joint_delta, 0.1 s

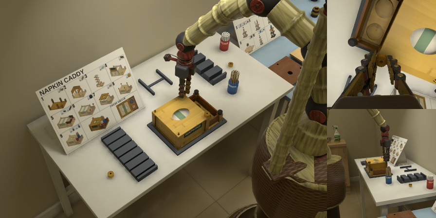R joints -31 20 35 89 0 36 168, 517 295 123, 0 0 -100, -68 73 0, 23. Torso joints 294. Base. Camera -621 863 1447, 61 -25 -75, -38 -92 0

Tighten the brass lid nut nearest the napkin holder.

R498497501503493496453515 B500500500
